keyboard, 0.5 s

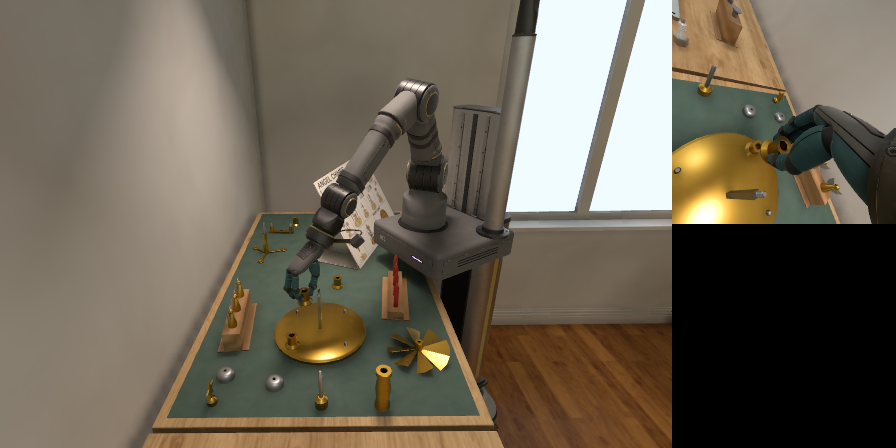R -76 477 710, 0 100 0, -81 0 -59, 14, tips 12 25 104, 20 52 106, 5 52 105. Base. Camera 1414, -1 40 92, 100 1 0

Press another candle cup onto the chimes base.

> d64 f54 s16 q6 x14
